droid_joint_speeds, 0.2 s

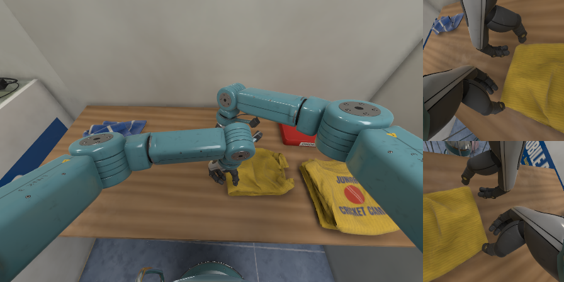R joints 83 7 -94 57 94 -74 -74, 527 -57 68, 22 -36 -91, -48 77 -42, 33, tips 15 23 124, 21 71 125, 4 71 125. L joints 70 1 -87 87 56 -101 143, 398 -56 66, -23 -36 -91, -48 -77 42, 32, tips 15 -23 125, 21 -71 125, 4 -71 125. Torso joints 328. Base. Head 0 50. Camera 138 0 579, 64 0 -77, 0 -100 0

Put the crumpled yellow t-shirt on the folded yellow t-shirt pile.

[-0.01, 0.00, 0.00, -0.01, -0.01, 0.01, -0.01, 0.66, 0.000, 0.000, 0.000, 0.000, 0.000, 0.000, 0.000, 0.000, 0.000, 0.00, 0.00, 0.00, 0.00, 0.00, 0.00, 0.00, 0.66, 0.000, 0.000, 0.000, 0.000, 0.000, 0.000, 0.000, 0.000, 0.000, 0.000, 0.000, 0.000, 0.00, 0.00, 0.00]
